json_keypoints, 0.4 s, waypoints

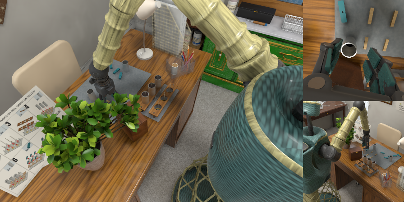R 726 -169 124, 0 -1 -100, -37 -93 1, 58. Base. Camera 296 335 942, 21 -56 -80, -95 -32 -3
{"arm": {"points": [726.3, -168.0, 244.0, 739.9, -132.7, 123.8, 711.6, -204.8, 124.3]}, "base": [0.0, 0.0, 0.000]}

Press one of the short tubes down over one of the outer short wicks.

{"arm": {"points": [725.6, -159.5, 237.6, 739.6, -123.3, 117.6, 711.0, -195.4, 117.6]}, "base": [-0.1, 0.0, 0.000]}
